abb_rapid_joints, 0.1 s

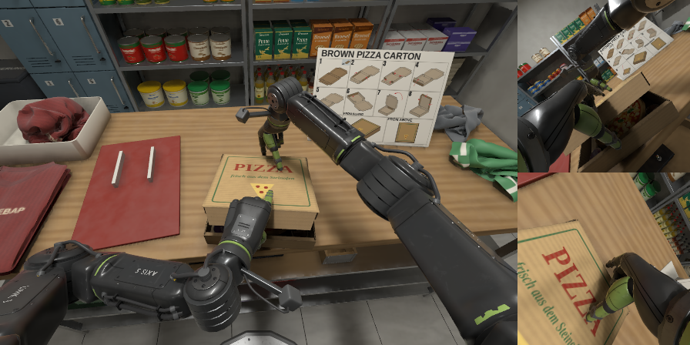R joints 68 4 -57 50 49 -84 15, 599 -38 68, -35 -15 -92, 85 35 -38, 72, tips 15 -12 123, 15 105 124, 6 43 74, -10 40 66, -21 39 60. L joints 42 26 -87 138 -24 -93 73, 369 -11 120, 52 -17 -84, -80 24 -54, 70, tips 15 12 123, 15 -103 125, 6 -43 75, -10 -40 66, -22 -39 59. Torso joints 430. Base. Head 0 49. Camera 102 0 577, 66 0 -75, 0 -100 0
T_ROB_R: MoveAbsJ [68.4,3.8,-57.1,50.0,49.5,-83.7,14.5], vmax, fine, tool0;
T_ROB_R: g_MoveTo 71.5;
T_ROB_R: Set_thumb [15.4,-12.4,122.9];
T_ROB_R: Set_index [14.9,104.9,123.9];
T_ROB_R: Set_middle [6.4,43.4,74.3];
T_ROB_R: Set_ring [-9.8,40.4,65.8];
T_ROB_R: Set_little [-21.1,39.0,59.7];
T_ROB_L: MoveAbsJ [42.2,25.9,-86.9,137.9,-23.8,-92.7,72.6], vmax, fine, tool0;
T_ROB_L: g_MoveTo 70.2;
T_ROB_L: Set_thumb [15.4,12.0,123.1];
T_ROB_L: Set_index [15.3,-103.2,124.5];
T_ROB_L: Set_middle [5.7,-43.2,74.6];
T_ROB_L: Set_ring [-9.8,-39.9,66.0];
T_ROB_L: Set_little [-21.7,-39.1,59.1];
Set_torso [430.3];
Set_base [0.0,0.0,0.0];
Set_head [-0.1,48.7];

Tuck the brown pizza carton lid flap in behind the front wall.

T_ROB_R: MoveAbsJ [68.3,3.9,-57.1,50.4,49.4,-83.8,14.7], vmax, fine, tool0;
T_ROB_R: g_MoveTo 71.1;
T_ROB_R: Set_thumb [15.1,-12.5,123.2];
T_ROB_R: Set_index [14.9,105.0,123.9];
T_ROB_R: Set_middle [6.4,43.4,74.4];
T_ROB_R: Set_ring [-9.8,40.3,64.9];
T_ROB_R: Set_little [-20.8,38.9,59.7];
T_ROB_L: MoveAbsJ [42.3,26.3,-86.8,138.5,-24.0,-92.8,72.4], vmax, fine, tool0;
T_ROB_L: g_MoveTo 70.3;
T_ROB_L: Set_thumb [14.7,11.8,122.5];
T_ROB_L: Set_index [15.0,-105.1,123.9];
T_ROB_L: Set_ring [-9.8,-40.0,65.3];
T_ROB_L: Set_little [-21.5,-39.1,59.1];
Set_base [0.0,0.1,0.0];
Set_head [0.0,48.6];
